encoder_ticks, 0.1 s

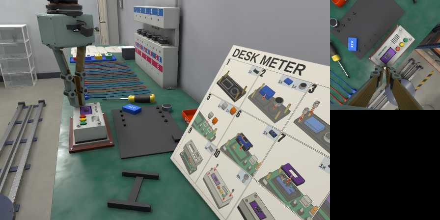R joints -25 36 119 0 25 31, 626 277 79, 0 0 -100, -11 -99 0, 8. Torso joints 146. Base. Camera 1214 -178 346, -48 79 -40, 85 52 1
1765,2456,3403,2047,2334,2403,8,146,0,0,2048

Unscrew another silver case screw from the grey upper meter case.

1765,2456,3403,2047,2334,2181,8,146,0,0,2048
